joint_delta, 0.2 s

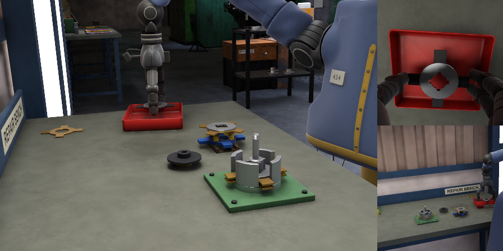R joints 143 42 -134 119 -69 30 -85, 651 -293 58, 0 0 -100, -46 -89 0, 110, tips 0 -70 176, 15 63 178, -15 63 178. Torso joints 467. Base. Camera 1172 902 347, -45 -85 -27, -88 48 -4

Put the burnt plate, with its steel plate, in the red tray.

R466513525501486475503485t500510501i500492500m500492500 T498 B500500500
